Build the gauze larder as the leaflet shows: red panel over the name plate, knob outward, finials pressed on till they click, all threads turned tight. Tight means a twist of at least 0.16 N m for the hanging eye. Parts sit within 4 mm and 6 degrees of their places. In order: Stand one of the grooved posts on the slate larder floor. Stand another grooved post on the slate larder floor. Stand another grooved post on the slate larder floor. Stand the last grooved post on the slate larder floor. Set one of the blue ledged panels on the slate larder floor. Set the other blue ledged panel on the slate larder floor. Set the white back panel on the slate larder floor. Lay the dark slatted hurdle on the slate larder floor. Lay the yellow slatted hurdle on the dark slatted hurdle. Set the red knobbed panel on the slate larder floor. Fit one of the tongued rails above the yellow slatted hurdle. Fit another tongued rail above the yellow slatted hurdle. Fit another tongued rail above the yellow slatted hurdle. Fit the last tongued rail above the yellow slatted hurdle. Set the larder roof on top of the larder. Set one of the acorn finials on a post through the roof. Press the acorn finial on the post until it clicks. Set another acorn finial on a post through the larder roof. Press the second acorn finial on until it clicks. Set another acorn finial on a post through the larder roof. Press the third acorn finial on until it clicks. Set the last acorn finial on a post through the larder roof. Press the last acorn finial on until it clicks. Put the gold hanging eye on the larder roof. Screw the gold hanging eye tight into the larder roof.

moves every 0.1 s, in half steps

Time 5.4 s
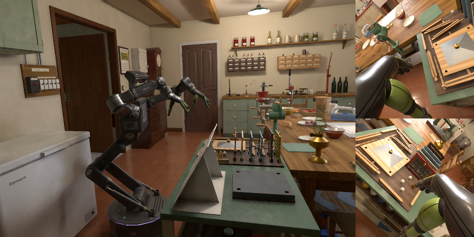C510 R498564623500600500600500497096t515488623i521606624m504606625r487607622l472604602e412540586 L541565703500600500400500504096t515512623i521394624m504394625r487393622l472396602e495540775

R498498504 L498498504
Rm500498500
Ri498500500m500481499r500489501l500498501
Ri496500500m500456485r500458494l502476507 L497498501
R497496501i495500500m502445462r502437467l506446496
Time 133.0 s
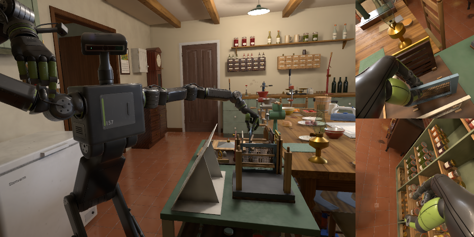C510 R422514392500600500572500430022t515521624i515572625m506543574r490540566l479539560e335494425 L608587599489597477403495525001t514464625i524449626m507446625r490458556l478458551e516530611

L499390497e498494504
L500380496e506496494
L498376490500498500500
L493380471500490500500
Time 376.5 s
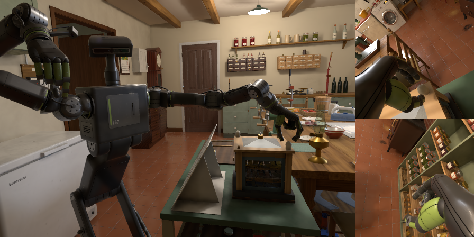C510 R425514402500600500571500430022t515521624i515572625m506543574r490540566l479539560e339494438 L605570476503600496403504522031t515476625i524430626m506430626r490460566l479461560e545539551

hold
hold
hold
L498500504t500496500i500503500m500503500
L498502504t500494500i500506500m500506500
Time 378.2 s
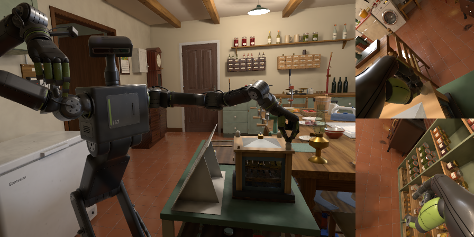C510 R425514402500600500571500430022t515521624i515572625m506543574r490540566l479539560e339494438 L605571476503600495403504522000t516456623i524449625m507451624r490460564l479461558e545540551

L498526504t503474488i496513494m498511494r500500497l501499497
L498532504t502480491i497511496m499508496r500500497
L500532504t501487494i497508497m499505497r500500497l500500498
L502528505t501487495m498504498r500499498l500499498
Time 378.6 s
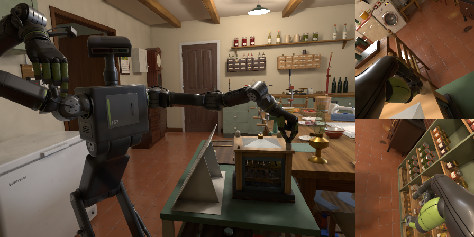C510 R424514402501600500571500430022t515521624i515572625m506543574r490540566l479539560e339494438 L604572476504600494403505522000t517455623i524449626m507453623r490460561l479460555e545541552

L504512505t500490496i498507497m499502499
L504494505t500494498i498505498m500499501l500499500
L503480504t500495499m500499502r499500501l500500502
L500470504t499494498m500500501
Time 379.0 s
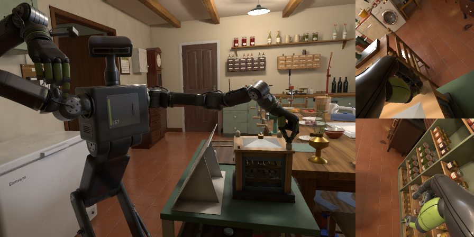C510 R425514402500600500571500430022t515521624i515572625m506543574r490540566l479539560e339494438 L605571476503600496403504522000t516455624i524448626m506452624r490459560l479459554e545540551

L496476503t500492497i499506498m500502499
Li499507498
L498496504t500491496i498507497m500503498
Lt500490496i497507497
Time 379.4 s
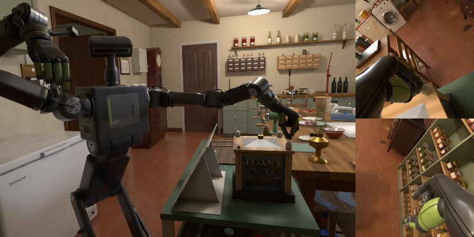C510 R425514402500600500571500430022t515521624i515572625m506543574r490540566l479539560e339494438 L605568476503600496403504522000t516455623i525449626m506452624r490459561l479460555e545539551

Lt500489496i497507497m500504498
L499498502t500487495i498509497m499505498l500500499
L499482502t500491496i498507497m500502498l500501500
L499454502t500505499i501493501m500491501r500500502l500500501
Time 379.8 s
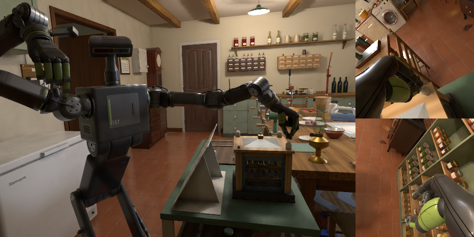C510 R425514402500600500571500430022t515521624i515572625m506543574r490540566l479539560e339494438 L605567476503600496403504522000t516454623i524448626m506453624r490459561l478460555e545538551

L491438520500496500500t499520501i502484501m500480503r500500504l501502503
L479444552500490500500t499524502i501483501m500476503r500500505
L468470585500482500500t499520501i500485499m500483501r500500502l501501503e508494574
L462500609502478501500i498492499r500500502e503504601
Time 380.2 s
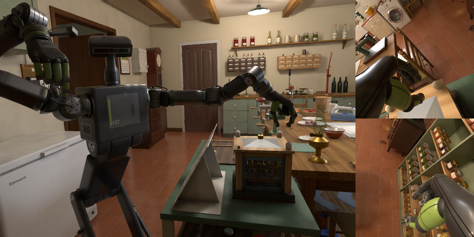C510 R425514402500600500571500430022t515521624i515572625m506543574r490540566l479539560e339494438 L601557485504600496401504515031t515476624i525431627m506429626r490460565l479462558e546535559

L458522622502476501500
L455530623501476503500t500501500
L455526623501476503500
L456526622503474504500
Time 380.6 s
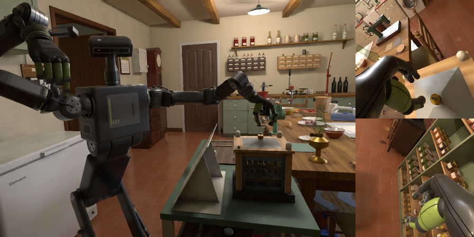C510 R425514403500600500571500430022t515521624i515572625m506543574r490540566l479539560e339494438 L593562511504600497400504498037t515479624i524427626m506427626r490460566l479461559e543538583

L454526621503474504500
L453526622501476503500
L455526623501476503500
L455526623501474503500
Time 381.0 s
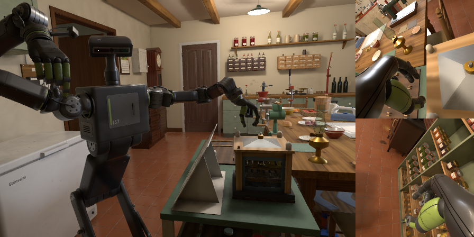C510 R425514402500600500571500430022t515521624i515572625m506543574r490540566l479539560e339494438 L585567533504600498402503482037t515479624i524427626m506427626r490460566l479461559e534536605

L453526622503474504500
L454526621503476504500
L454526621501476503500e413458583
L455524619501474503500e409460574
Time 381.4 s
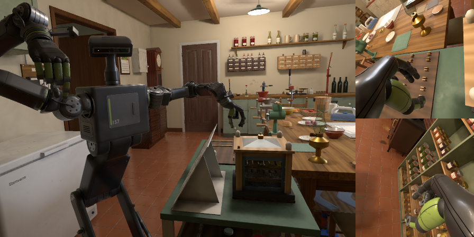C510 R425514403500600500571500430022t515521624i515572625m506543574r490540566l479539560e339494438 L574574563502600499408502462037t515479624i524427626m506427626r490460566l479461559e518527624

L454524621501474503500e406464561
L457524620501476503500
L458526618501476503500
L457526620502474501500
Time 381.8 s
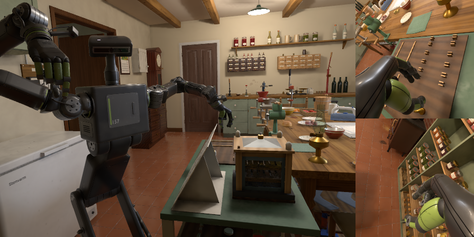C510 R425514403500600500571500430022t515521624i515572625m506543574r490540566l479539560e339494438 L566579586501600500415501447037t515479624i524427626m506427626r490460566l479461559e497519636

L458532614502476501500
L461546608499478502500e424486516
L465568595499480502500e447498510
L474592575502484501500e481510506
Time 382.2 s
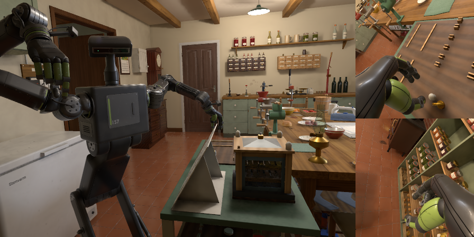C510 R424514403500600500571500430022t515521624i515572625m506543574r490540566l479539560e339494438 L556590612500600499426500432037t515479624i524427626m506427626r490460566l479461559e480516640

L484606548502490501500e510520503
L493610521
L499596506500498500500
L500574500
